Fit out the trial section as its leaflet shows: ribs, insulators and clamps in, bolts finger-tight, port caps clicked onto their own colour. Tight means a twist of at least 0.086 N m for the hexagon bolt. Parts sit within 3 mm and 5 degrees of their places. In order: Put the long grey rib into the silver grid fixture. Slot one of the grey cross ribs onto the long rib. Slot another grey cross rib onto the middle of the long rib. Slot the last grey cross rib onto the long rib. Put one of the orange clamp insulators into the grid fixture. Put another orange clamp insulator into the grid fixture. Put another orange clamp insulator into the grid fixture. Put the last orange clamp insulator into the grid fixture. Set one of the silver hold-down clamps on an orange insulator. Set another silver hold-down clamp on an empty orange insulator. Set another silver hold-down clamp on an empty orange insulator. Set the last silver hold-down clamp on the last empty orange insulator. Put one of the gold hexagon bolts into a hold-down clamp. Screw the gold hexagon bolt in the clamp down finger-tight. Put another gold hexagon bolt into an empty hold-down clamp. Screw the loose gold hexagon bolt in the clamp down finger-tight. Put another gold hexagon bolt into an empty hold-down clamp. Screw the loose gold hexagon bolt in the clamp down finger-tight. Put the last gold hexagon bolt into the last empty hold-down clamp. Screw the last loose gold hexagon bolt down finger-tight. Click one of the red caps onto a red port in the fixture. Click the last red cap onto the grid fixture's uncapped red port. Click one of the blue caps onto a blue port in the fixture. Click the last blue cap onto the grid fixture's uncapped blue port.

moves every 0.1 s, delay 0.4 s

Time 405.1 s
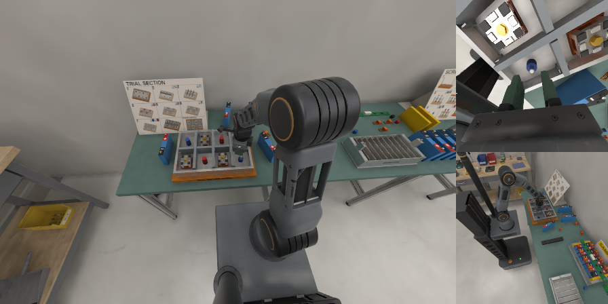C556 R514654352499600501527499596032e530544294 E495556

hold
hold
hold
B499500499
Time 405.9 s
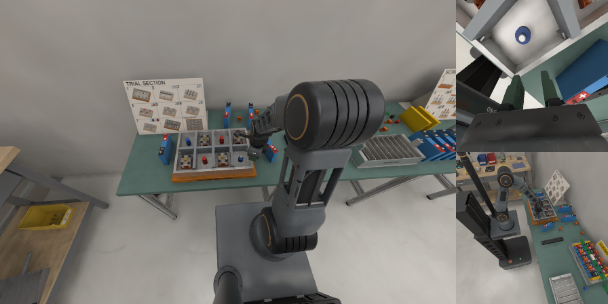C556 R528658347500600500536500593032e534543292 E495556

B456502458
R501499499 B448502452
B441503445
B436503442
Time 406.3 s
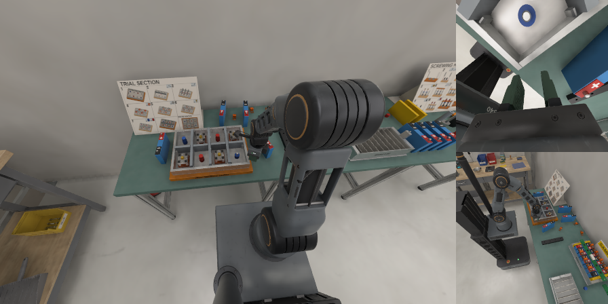C556 R528658347500600500536500593032e533543294 E495556

B431504437
B429504436
B429505434
B430504436
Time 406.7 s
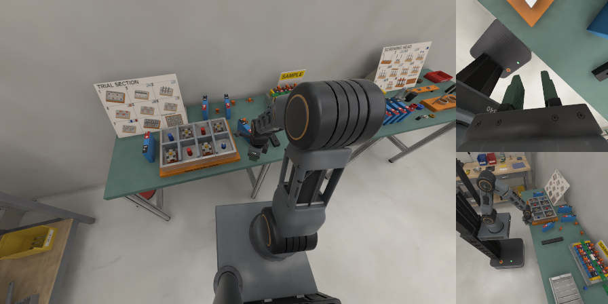C556 R528658347500600500536500593032e533543295 E495556

B431504438
B434504442
B438504444
B446503451
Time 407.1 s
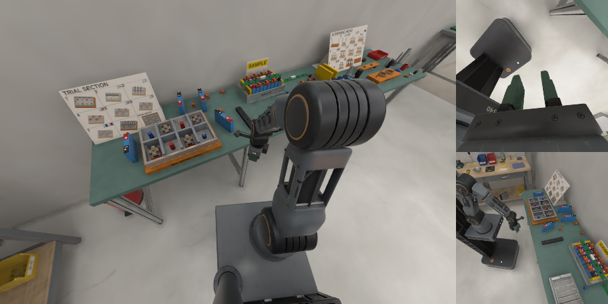C556 R528658347500600500536500593032e533543296 E495556

B453502459
B461502466
B470501474
R499501501 B480501482
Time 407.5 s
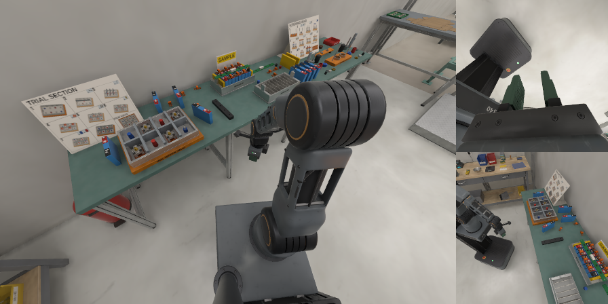C556 R528658347500600500536500593032e533543295 E495556

B490501492
B501501493
B512501486
B523500472
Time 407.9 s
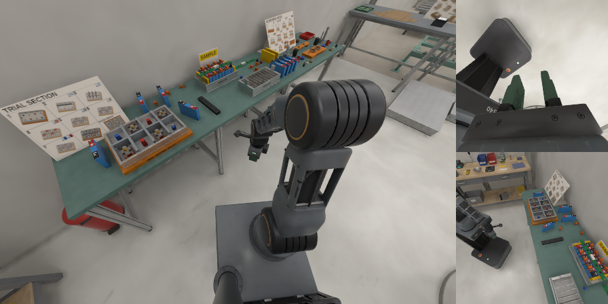C556 R528658347500600500536500593032e534543293 E495556

B534499457
R501500501 B544498445
B552497438
B559496431
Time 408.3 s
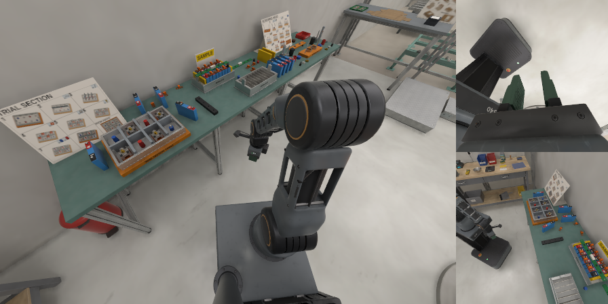C556 R528658347500600500536499593032e534543291 E495556

B564496426
B568495422
B569494419
R501500500 B569494419
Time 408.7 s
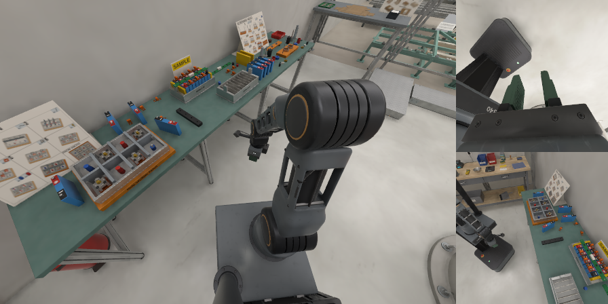C556 R528658347500600500536500593032e534543289 E495556

B568495424
B564495431
B558496436
B551496444
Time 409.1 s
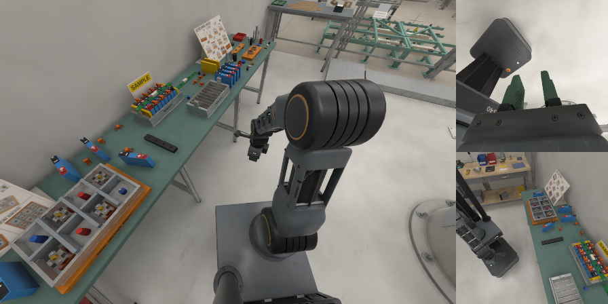C556 R528658347500600500536500593032e534543288 E495556

B543497455
B533498466
B522499479
R499499498 B511499490
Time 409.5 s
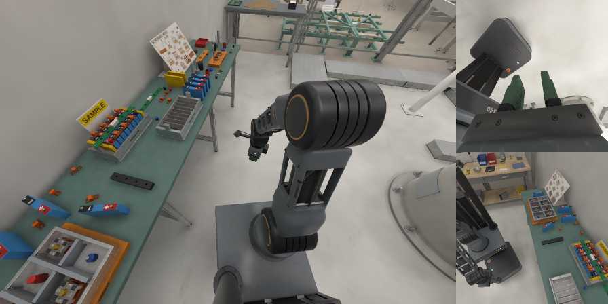C556 R528658347500600500536500593032e534543289 E495556

hold
R499500499
hold
hold
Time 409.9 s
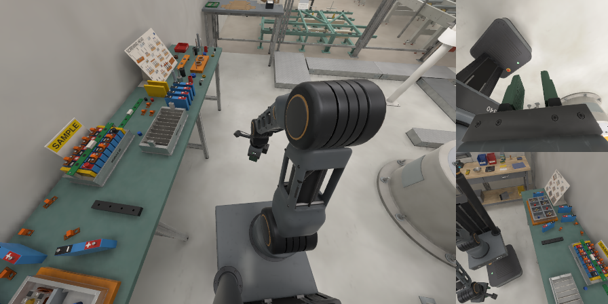C556 R528658347500600500536500593032e534543291 E495556

hold
B500500500
B501500503
B504500509
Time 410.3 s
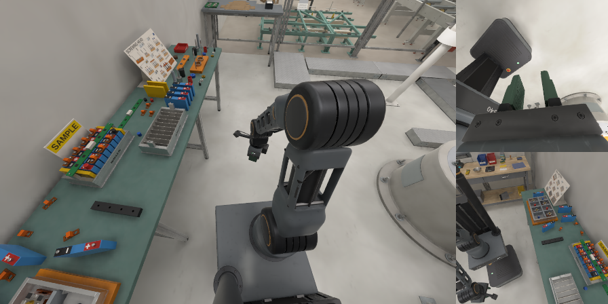C556 R528658347500600500536500593032e534543292 E495556

B507500517
B511500527
R499500500 B514500536
B517501544
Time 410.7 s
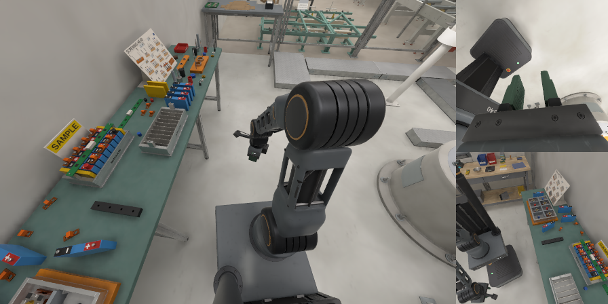C556 R528658347500600500536500593032e534543292 E495556

B520501550
B524501557
B526502563
B528502571
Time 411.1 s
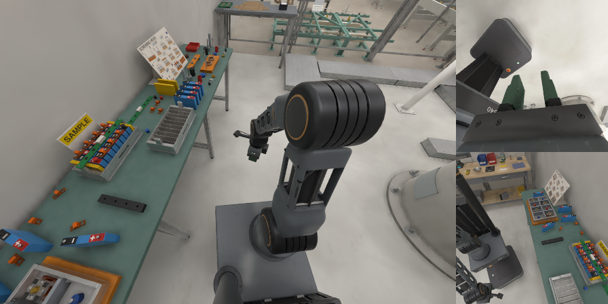C556 R528658347500600500536500593032e535543291 E495556

B531502575
R499500500 B533503578
B534503584
B535503586
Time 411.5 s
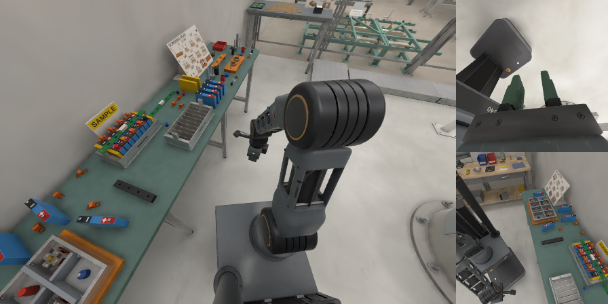C556 R528658347500600500536500593032e535543290 E495556

B536504586
B537504588
B537504587
B537504584
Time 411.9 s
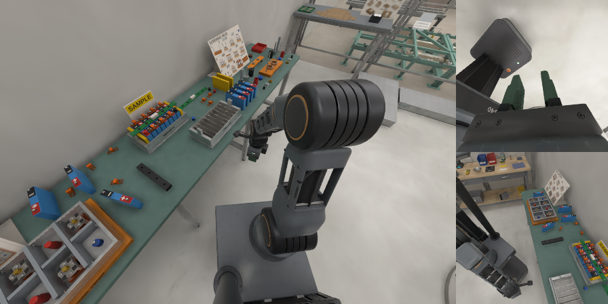C556 R528658347500600500536500593032e535543290 E495556

B536504584
B535503581
B534503577
B533503575
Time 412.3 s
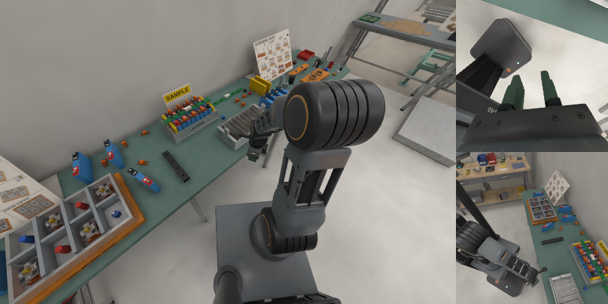C556 R528658347500600500536500593032e536543290 E495556

B531503572
B529503566
B526502560
R501500500 B523502553
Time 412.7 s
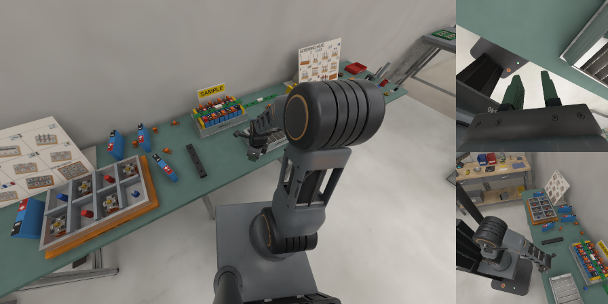C556 R528658347500600500536500593032e535543290 E495556

B521502547
B518502541
B514502533
B511501526
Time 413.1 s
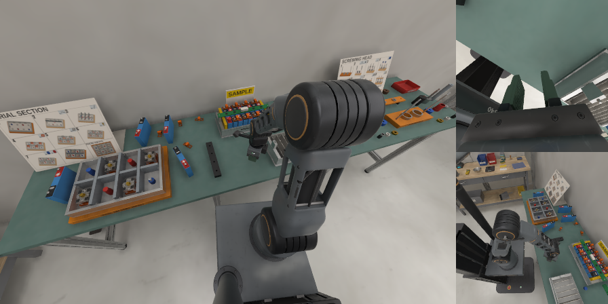C556 R528658346500600500536500593032e535543291 E495556

B508501519
B504501512
R501500500
hold
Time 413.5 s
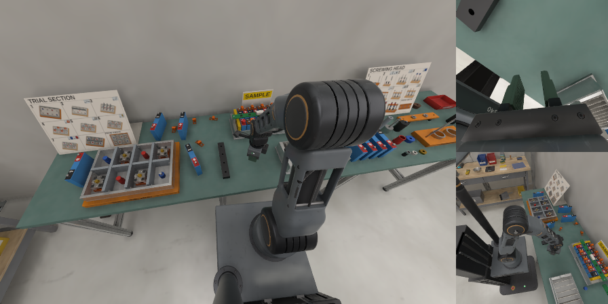C556 R528658347500600500536500593032e535543291 E495556

hold
hold
R504491502500501500506 B500500500
R510484507500502500500
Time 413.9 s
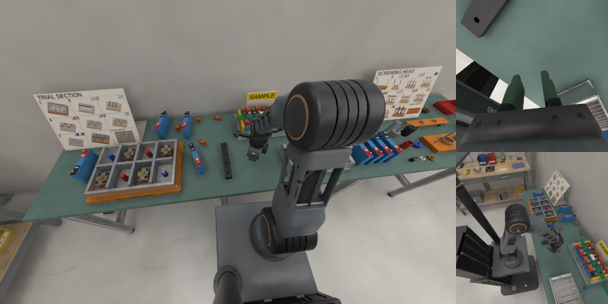C556 R528658347500600500536500593032e534543292 E495556

R524486517500504500500
R538494526500506500500
R545501531500507500500
R547504532500508500500
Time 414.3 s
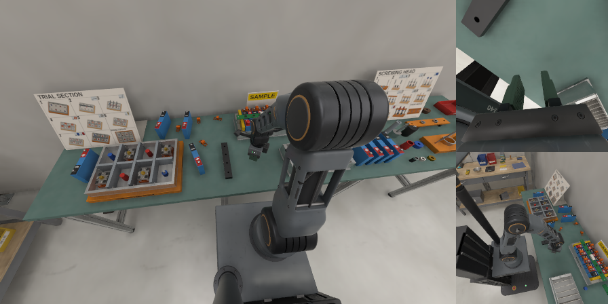C556 R529656347500600500537500593033e535543291 E495556

R547506532500508499500
R548508533500508499500
R548509533500508500500
R547509533500508500500
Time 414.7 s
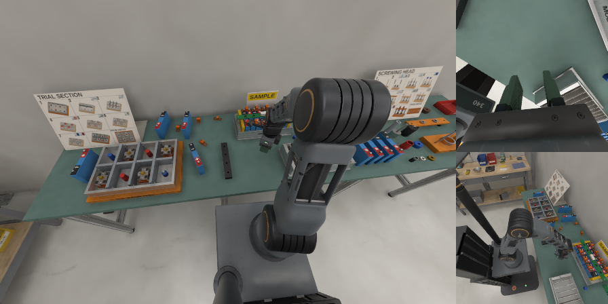C556 R544653358500600500545500589038e539544295 E495556

R547508532500508499500
R547509532500508499500
R547511532501508499500
R547514532501508500500
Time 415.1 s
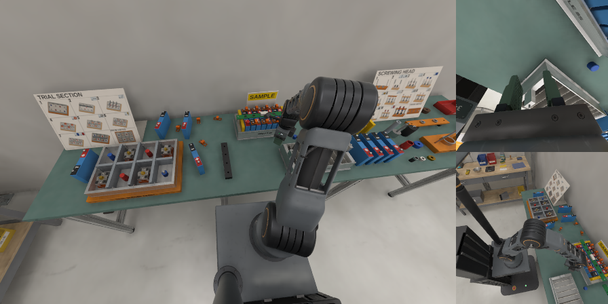C556 R564657372499600500555501584038e547551307 E495556

R544517531500507500500
R540520528500506500500
R528522520501505499500
R516520511501503499500
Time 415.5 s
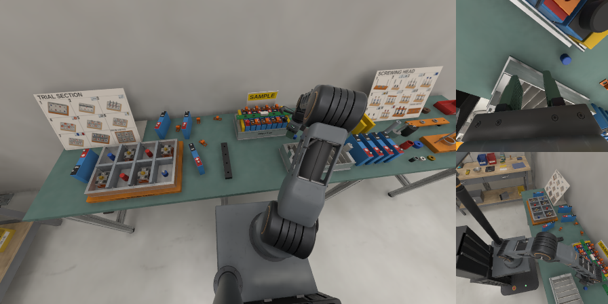C556 R583661386500600500564500577038e557563318 E495556

R506513505
hold
hold
hold
